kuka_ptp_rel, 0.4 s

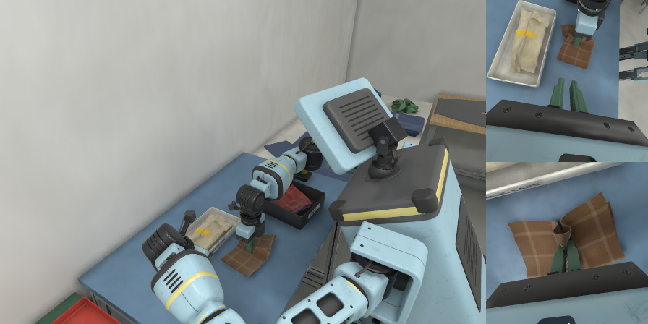R joints 126 -13 -100 71 100 -81 81, 457 152 15, -1 1 -100, 3 -100 -1, 4. L joints 121 75 -79 95 128 -86 -67, 479 355 141, 0 -64 -77, -100 0 0, 13. Torso joints 362. Base. Camera 37 838 821, 47 -72 -50, -84 -54 -1

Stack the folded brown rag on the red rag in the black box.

R: PTP_REL {A1 1.08, A2 0.31, A3 1.21, A4 0.22, A5 0.63, A6 -1.27, A7 -0.02}
R: GRIP(3.9)
